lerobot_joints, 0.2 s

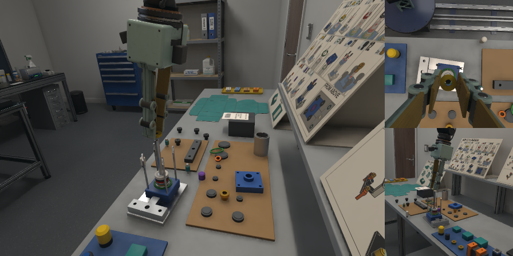R joints -10 28 111 9 51 30, 642 148 1027, -18 9 -98, 44 90 0, 31. Torso joints 99. Camera 707 -368 1248, 6 91 -42, 99 -9 -5
{"j1.pos": -9.9, "j2.pos": 27.6, "j3.pos": 111.1, "j4.pos": 8.7, "j5.pos": 51.3, "j6.pos": 30.2, "grip.pos": 17, "t1.pos": 98.6}

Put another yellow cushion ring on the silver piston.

{"j1.pos": -9.9, "j2.pos": 28.0, "j3.pos": 111.3, "j4.pos": 8.8, "j5.pos": 50.7, "j6.pos": 30.5, "grip.pos": 12, "t1.pos": 98.6}
